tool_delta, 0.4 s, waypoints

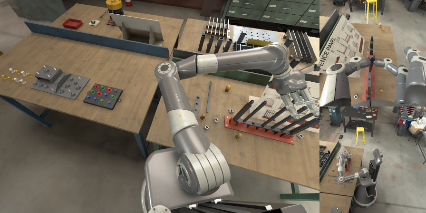R 624 523 374, 76 60 -23, -28 -2 -96, 5, tips 0 -17 157, 30 95 176, 0 11 159, -30 95 176. Base. Head -10 58. Camera 888, 0 85 53, 100 0 0

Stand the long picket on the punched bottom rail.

R494499503501500500495t500513492i500500500m500479486r500500500 B500500500 E500499
